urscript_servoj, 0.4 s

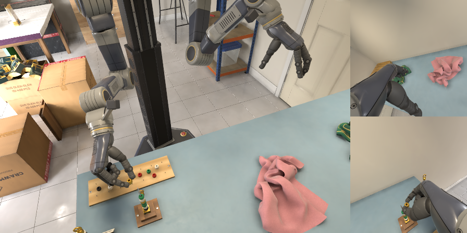R joints 2 8 26 101 9 -56 42, 540 -356 995, 57 36 -74, 53 -85 0, 4, tips 16 32 125, 16 58 125, 7 44 69, -10 41 61, -21 40 55. L joints -31 41 34 107 -29 -97 1, 537 200 1121, 8 -4 -100, -94 -34 -6, 96, tips 15 12 123, 21 -106 124, 4 -106 125, -13 -107 122, -28 -104 102. Torso joints 703. Base. Camera 863 -360 1485, -64 33 -69, 52 85 -8
servoj([0.0382, 0.1475, 0.4564, 1.7641, 0.1573, -0.9767, 0.7299]) # right
rq_move(246) # right
set_thumb([0.016, 0.032, 0.125]) # right
set_index([0.016, 0.058, 0.125]) # right
set_middle([0.007, 0.044, 0.069]) # right
set_ring([-0.010, 0.041, 0.061]) # right
set_little([-0.021, 0.040, 0.055]) # right
servoj([-0.5411, 0.7192, 0.5905, 1.8642, -0.5044, -1.6938, 0.0257]) # left
rq_move(0) # left
set_thumb([0.015, 0.012, 0.123]) # left
set_index([0.021, -0.106, 0.124]) # left
set_middle([0.004, -0.106, 0.125]) # left
set_ring([-0.013, -0.107, 0.122]) # left
set_little([-0.028, -0.104, 0.102]) # left
set_torso([0.703])
set_base([0.000, 0.000, 0.0000])

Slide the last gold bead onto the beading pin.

servoj([0.0236, 0.1632, 0.4472, 1.7408, 0.1288, -0.9571, 0.7551]) # right
rq_move(255) # right
set_thumb([0.016, 0.037, 0.123]) # right
set_index([0.016, 0.053, 0.124]) # right
set_ring([-0.010, 0.040, 0.061]) # right
servoj([-0.5403, 0.7199, 0.5908, 1.8615, -0.5040, -1.6925, 0.0258]) # left
set_base([0.000, 0.000, 0.0002])
